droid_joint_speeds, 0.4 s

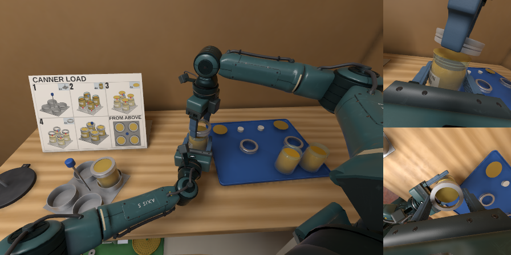R joints 84 55 -81 101 87 -91 -165, 477 -263 183, 6 4 -100, 51 -86 -1, 72. L joints 55 -12 -102 65 -47 -47 -67, 493 -271 112, 76 -65 0, -65 -76 0, 67. Torso joints 469. Base. Head -27 40. Camera 105 -39 546, 68 -35 -65, -46 -89 0

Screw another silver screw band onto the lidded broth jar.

[-0.10, 0.14, 0.03, 0.15, -0.11, 0.29, 0.02, 0.44, 0.00, 0.00, 0.00, 0.00, 0.00, 0.00, 0.00, 0.48, 0.000, 0.000, 0.000, 0.000, 0.00, 0.00]
